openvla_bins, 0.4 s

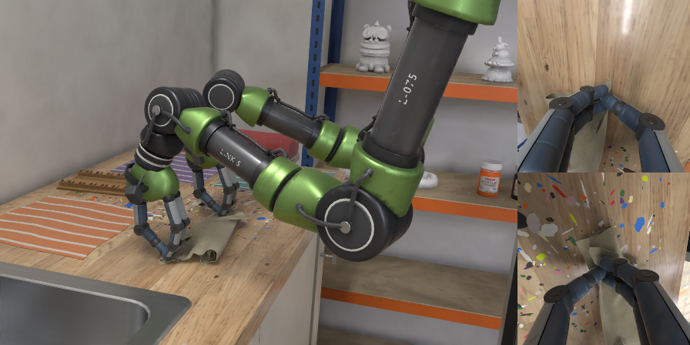R -76 71 1203, 24 96 17, 90 -15 -41, 0, tips 0 -6 146, 12 3 147, -12 4 147. L -154 126 1004, 19 96 19, -94 11 33, 0, tips 0 6 145, 12 -3 147, -12 -3 147. Base. Camera 1330, 5 -96 -27

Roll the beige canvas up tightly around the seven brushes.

128 128 128 128 128 128 19 128 104 136 128 149 133 128 150 133 128 128 128 128 128 128 0 128 128 128 128 128 128 128 128 128 128 128 128
